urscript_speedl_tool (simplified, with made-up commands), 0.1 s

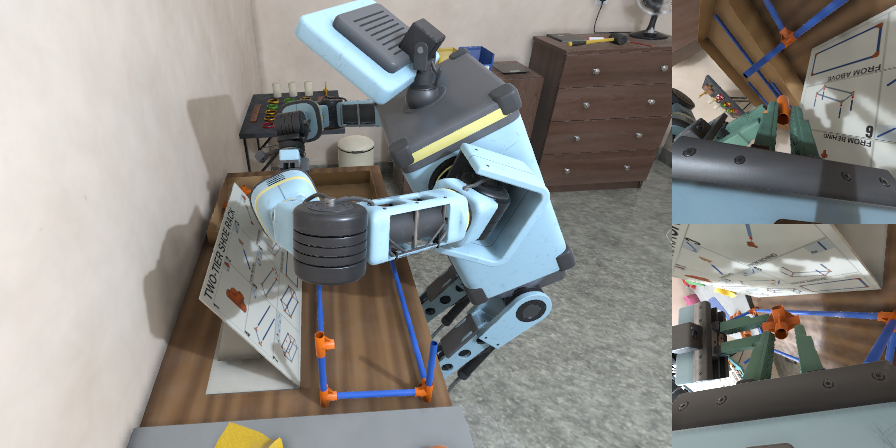R -129 551 933, 1 70 -71, -1 71 70, 26. L -126 561 882, -3 70 71, -71 48 -51, 15. Base. Camera 770, -2 55 83, 100 3 0

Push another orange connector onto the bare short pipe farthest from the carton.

right: speedl(in_tool([0.001, 0.001, -0.099, 0.00, 0.00, 0.00]), a=5)
right: rq_move(194)
left: speedl(in_tool([-0.002, 0.001, -0.011, 0.00, 0.00, 0.00]), a=5)
left: rq_move(254)
set_base([0.000, 0.000, 0.00])
